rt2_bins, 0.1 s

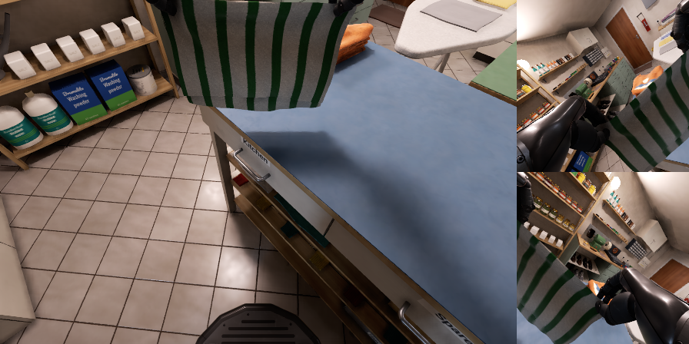R 562 -130 1142, 41 10 -91, 88 22 42, 0, tips 17 42 123, 21 58 125, 4 58 124, -12 53 122, -27 55 109. L 563 138 1141, 41 -10 -91, -88 22 -42, 0, tips 16 -43 122, 21 -57 126, 4 -56 124, -12 -53 122, -27 -54 109. Base. Head 0 49. Camera 119 0 1306, 58 0 -81, 0 -100 0

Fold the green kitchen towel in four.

0 128 128 128 128 128 128 255 128 128 128 128 128 128 128 128 128 128 128 128 128 128 128 128 128 128 128 128 128 254 128 128 128 128 128 128 128 128 128 128 128 128 128 129 128 121 118 136 128 128
